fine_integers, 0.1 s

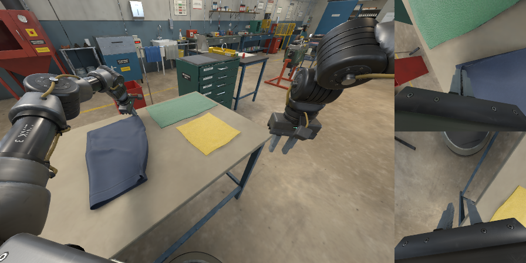R 476 -182 972, 0 0 -100, 1 100 0, 30. L 732 540 853, 40 8 -91, -90 -18 -41, 2. Base. Head 12 40. Camera 133 18 1292, 75 16 -64, 21 -98 0
47605,-18185,97157,149,31383,8,3026,73156,53989,85340,-21609,17709,-3802,215,0,0,0,2086,6981

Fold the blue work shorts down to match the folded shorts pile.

47607,-18174,97160,149,31383,7,3026,73283,54006,85033,-21592,17701,-3815,3014,0,0,-1,2107,6978
